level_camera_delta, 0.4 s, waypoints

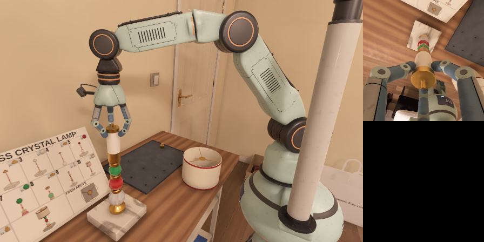R -198 261 562, 0 100 0, 62 0 78, 34, tips 0 -24 146, 21 12 146, -23 14 146. Base. Camera 612, 2 35 93, 100 -7 0

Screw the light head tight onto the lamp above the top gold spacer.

R501500501500564500485t499513495i485493493m516487492 B500500500
